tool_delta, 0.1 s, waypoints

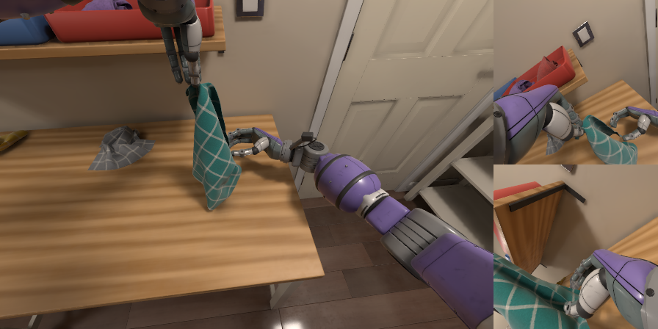R -40 384 405, -93 0 -37, -37 0 93, 41, tips 15 19 124, 21 75 125, 4 75 125, -12 76 121. L -94 168 358, -1 100 2, 23 2 -97, 0, tips 15 -38 125, 20 -52 126, 4 -46 123, -12 -47 122. Base. Head -6 49. Camera 1319, 0 75 66, 100 0 0

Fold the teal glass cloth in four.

R500499498500500500500t500500500i500500500m500500500r500500500 L500500500t503468485i499521491m500504498 B500500500 E500499
